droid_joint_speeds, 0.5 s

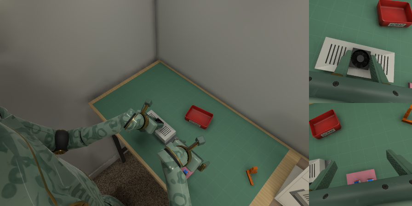R joints 18 37 -31 125 43 -107 -95, 464 -251 116, 63 -12 -77, -17 -98 1, 110. L joints 24 -7 -40 89 141 87 7, 516 -27 61, 65 -12 -75, -16 -99 1, 39. Torso joints 414. Base. Camera 126 -344 832, 48 40 -78, 61 -79 -3

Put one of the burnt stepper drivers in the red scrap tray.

[0.01, -0.01, -0.01, -0.01, -0.01, 0.00, 0.00, 0.00, 0.05, 0.01, 0.00, 0.13, -0.03, 0.20, -0.11, 0.74, 0.000, 0.000, 0.000, 0.000]
